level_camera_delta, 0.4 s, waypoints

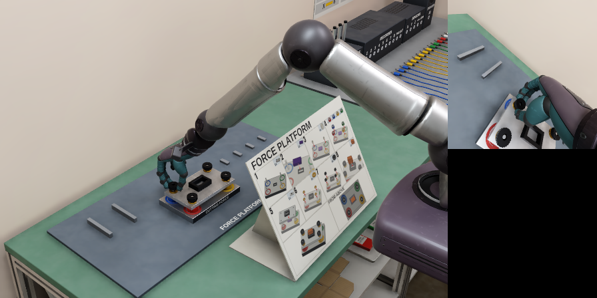R -124 878 1227, 0 100 -2, -83 1 56, 20, tips 14 28 124, 24 62 126, 6 63 125, -10 43 56, -22 42 51. Base. Camera 951, 1 53 85, 100 -1 0

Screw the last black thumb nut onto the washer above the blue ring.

R499500500501583500486t504513496i498491498m500495499r500500500l500500500 B500500500
